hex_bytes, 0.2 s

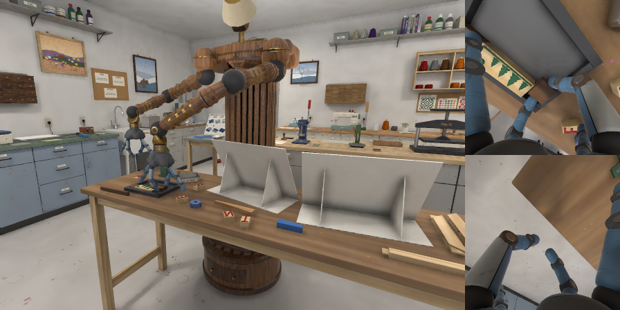R -646 330 1590, 0 100 -1, -45 0 -89, 25, tips 0 -22 179, 146 0 158, 0 22 179, -146 0 158. L -353 397 1147, -2 100 1, 45 0 89, 41, tips 0 30 179, 137 0 165, -1 -31 179, -136 0 166. Base. Camera 1236, 0 20 98, 100 0 0

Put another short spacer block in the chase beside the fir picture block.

800800800800800800DFE8008008008008008008008008008008008007F97FF815800800800DE6800800800800800800800800800800800800800800800
